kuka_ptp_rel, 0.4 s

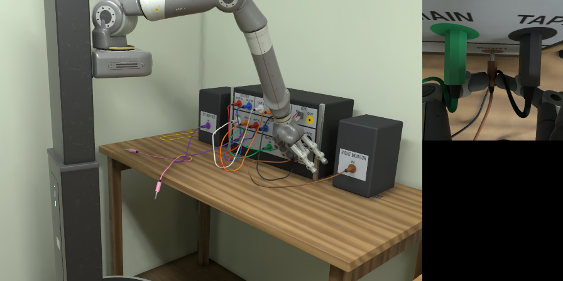R joints 45 72 23 91 -6 1 43, 671 -223 77, 45 10 -89, 20 -98 0, 8, tips 0 -17 158, 30 114 166, 0 14 160, -30 115 165. Torso joints 988. Camera -419 -1528 599, 47 84 -27, 88 -48 3

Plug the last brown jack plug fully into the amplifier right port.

PTP_REL {A1 1.25, A2 -0.80, A3 0.55, A4 1.79, A5 -0.11, A6 -1.03, A7 -0.21}
GRIP(12.9)
SET_thumb({thumb_x 0.0, thumb_y -1.1, thumb_z 0.3})
SET_index({index_x 0.0, index_y 5.5, index_z -4.8})
SET_middle({middle_x 0.0, middle_y 2.9, middle_z 0.1})
SET_ring({ring_x 0.0, ring_y 3.8, ring_z -3.8})
